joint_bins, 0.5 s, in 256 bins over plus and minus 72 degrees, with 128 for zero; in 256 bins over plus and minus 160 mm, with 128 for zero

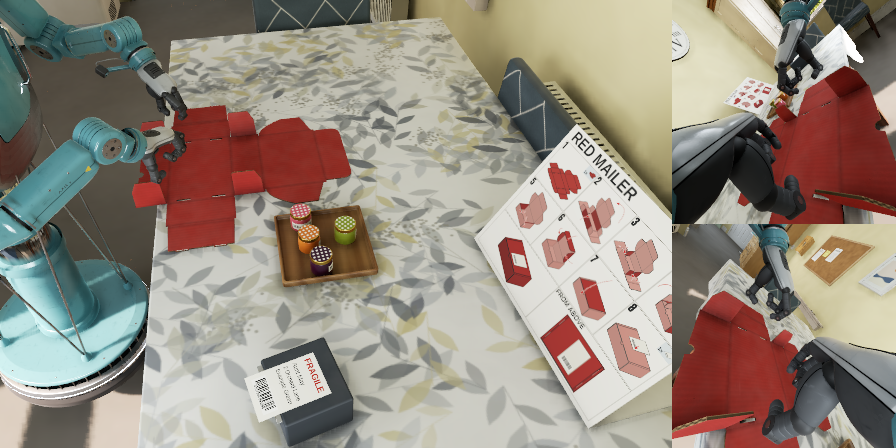R joints 18 32 -33 117 40 -56 -12, 434 -97 88, 19 13 -97, 59 78 22, 29, tips 15 17 107, 16 77 108, 6 44 74. L joints 15 26 -30 118 35 -60 -13, 433 87 88, 20 -12 -97, -61 76 -22, 29, tips 16 -17 107, 16 -77 108, 6 -44 75. Torso joints 319. Base. Camera 636 -1051 831, 11 69 -71, 99 -17 -1

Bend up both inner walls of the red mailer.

145 146 126 93 188 133 54 77 128 128 128 128 128 128 128 128 128 144 151 128 96 186 136 62 78 128 129 128 128 128 128 128 128 128 128 128 128 128
